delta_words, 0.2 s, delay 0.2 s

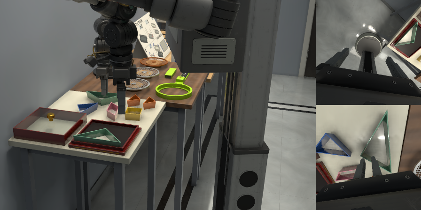R -218 760 1930, 0 100 -8, 15 8 99, 18. L -97 537 1281, 0 100 0, -10 0 99, 110. Camera 821, 1 39 92, 100 -2 0

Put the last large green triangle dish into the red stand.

R left 3 down 6 away 63 tipnear 1 ccw 1 tipleft 1 L right 0
